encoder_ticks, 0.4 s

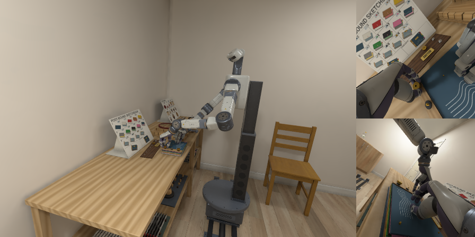R joints 40 -8 -89 50 1 16 40, 430 311 49, 13 66 -74, 14 73 67, 8, tips 16 39 122, 24 61 125, 7 61 125, -10 40 66, -21 39 59. L joints -3 56 -13 94 50 -43 6, 488 433 57, 0 1 -100, -99 12 1, 15, tips 15 -30 125, 24 -58 125, 6 -61 126, -10 -40 59, -21 -40 53. Torso joints 799. Base. Camera 41 1583 590, 29 -92 -25, -95 -31 5
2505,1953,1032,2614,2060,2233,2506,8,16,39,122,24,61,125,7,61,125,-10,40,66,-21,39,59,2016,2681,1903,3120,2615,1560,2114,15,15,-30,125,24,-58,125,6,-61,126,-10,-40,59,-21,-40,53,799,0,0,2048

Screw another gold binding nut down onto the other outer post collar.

2500,1939,1030,2576,2057,2246,2502,42,13,4,125,24,62,125,7,61,125,-10,40,66,-21,40,59,2150,2711,1807,2948,3084,1480,1420,0,16,-53,116,22,-48,121,6,-48,121,-11,-42,57,-21,-41,52,798,0,0,2048
